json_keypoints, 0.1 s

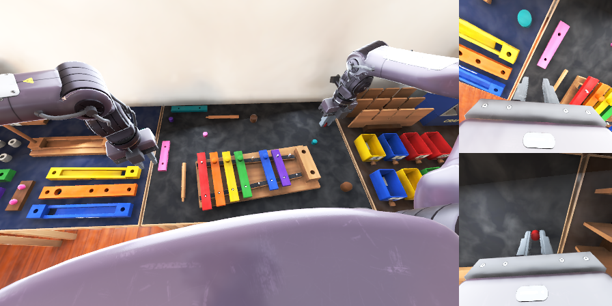R 514 -492 776, 0 0 -100, 1 -100 0, 17. L 415 188 862, 0 0 -100, 23 -97 0, 30. Base. Camera 121 -14 1362, 49 -9 -87, -19 -98 0
{"right": {"points": [514.4, -491.6, 895.9, 513.8, -473.3, 775.9, 514.2, -510.0, 775.9]}, "left": {"points": [414.7, 187.9, 982.4, 420.6, 164.1, 862.3, 408.9, 212.3, 862.5]}, "base": [0.0, 0.0, 0.000]}

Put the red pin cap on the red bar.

{"right": {"points": [513.6, -487.1, 903.5, 513.1, -477.1, 783.5, 513.3, -497.1, 783.5]}, "left": {"points": [414.8, 187.9, 982.2, 420.7, 164.1, 862.2, 409.0, 212.3, 862.3]}, "base": [0.0, 0.2, 0.000]}
